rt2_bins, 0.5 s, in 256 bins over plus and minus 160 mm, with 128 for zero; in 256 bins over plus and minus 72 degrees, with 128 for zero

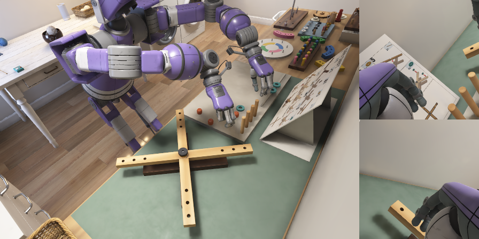R 609 -17 148, 15 -5 -99, 79 -59 15, 28, tips 15 25 125, 24 68 125, 6 68 125, -10 40 66. L 641 197 154, 18 -10 -98, -85 48 -21, 28, tips 15 -25 124, 24 -68 125, 6 -69 125, -10 -40 66. Base. Camera 876 -542 736, -49 52 -70, 79 61 -10

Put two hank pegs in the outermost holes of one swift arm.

0 143 163 132 124 126 164 182 128 128 128 128 128 128 128 128 128 128 128 128 128 128 128 128 128 128 179 128 128 128 128 128 128 128 128 128 128 128 128 128 128 128
